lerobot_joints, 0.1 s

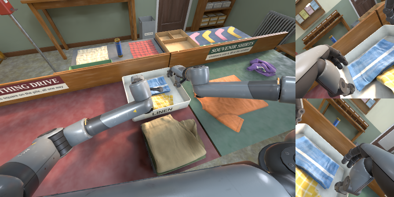R joints 57 82 -87 114 9 -29 86, 611 -232 184, 27 3 -96, 93 25 27, 51, tips 17 13 124, 27 80 125, 6 80 125, -16 80 121. L joints 40 22 -63 102 -5 -85 80, 575 -33 175, 25 -1 -97, -96 -8 -25, 51, tips 17 -13 123, 27 -80 125, 6 -80 125, -16 -81 121. Torso joints 729. Base. Head -8 53. Camera 123 -11 675, 60 -8 -80, -14 -99 0
{"right_j1.pos": 57.2, "right_j2.pos": 81.8, "right_j3.pos": -86.9, "right_j4.pos": 114.0, "right_j5.pos": 9.3, "right_j6.pos": -29.4, "right_j7.pos": 86.0, "right_grip.pos": 53, "right_thumb_x.pos": 16.7, "right_thumb_y.pos": 13.3, "right_thumb_z.pos": 123.7, "right_index_x.pos": 26.6, "right_index_y.pos": 80.3, "right_index_z.pos": 124.8, "right_middle_x.pos": 5.6, "right_middle_y.pos": 80.4, "right_middle_z.pos": 124.8, "right_ring_x.pos": -15.6, "right_ring_y.pos": 80.4, "right_ring_z.pos": 121.0, "left_j1.pos": 39.7, "left_j2.pos": 22.3, "left_j3.pos": -62.6, "left_j4.pos": 102.5, "left_j5.pos": -4.9, "left_j6.pos": -84.9, "left_j7.pos": 79.6, "left_grip.pos": 53, "left_thumb_x.pos": 16.6, "left_thumb_y.pos": -13.3, "left_thumb_z.pos": 123.3, "left_index_x.pos": 26.6, "left_index_y.pos": -80.3, "left_index_z.pos": 124.9, "left_middle_x.pos": 5.6, "left_middle_y.pos": -80.4, "left_middle_z.pos": 124.6, "left_ring_x.pos": -15.6, "left_ring_y.pos": -80.6, "left_ring_z.pos": 121.2, "t1.pos": 728.5, "forward.pos": 0.0, "left.pos": 0.0, "turn_left.pos": 0.0, "pan.pos": -8.1, "tilt.pos": 52.9}

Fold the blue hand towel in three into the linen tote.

{"right_j1.pos": 57.3, "right_j2.pos": 81.8, "right_j3.pos": -86.9, "right_j4.pos": 114.0, "right_j5.pos": 9.4, "right_j6.pos": -29.4, "right_j7.pos": 85.9, "right_grip.pos": 53, "right_thumb_x.pos": 16.8, "right_thumb_y.pos": 13.8, "right_thumb_z.pos": 123.6, "right_index_x.pos": 26.3, "right_index_y.pos": 80.6, "right_index_z.pos": 124.8, "right_middle_x.pos": 5.6, "right_middle_y.pos": 79.8, "right_middle_z.pos": 124.8, "right_ring_x.pos": -15.3, "right_ring_y.pos": 80.0, "right_ring_z.pos": 121.0, "left_j1.pos": 39.7, "left_j2.pos": 22.4, "left_j3.pos": -62.6, "left_j4.pos": 102.6, "left_j5.pos": -4.9, "left_j6.pos": -85.0, "left_j7.pos": 79.5, "left_grip.pos": 53, "left_thumb_x.pos": 16.8, "left_thumb_y.pos": -13.6, "left_thumb_z.pos": 123.3, "left_index_x.pos": 26.3, "left_index_y.pos": -79.7, "left_index_z.pos": 124.9, "left_middle_x.pos": 5.6, "left_middle_y.pos": -80.1, "left_middle_z.pos": 124.6, "left_ring_x.pos": -15.3, "left_ring_y.pos": -80.1, "left_ring_z.pos": 121.3, "t1.pos": 728.4, "forward.pos": -0.1, "left.pos": 0.0, "turn_left.pos": 0.0, "pan.pos": -8.2, "tilt.pos": 52.9}
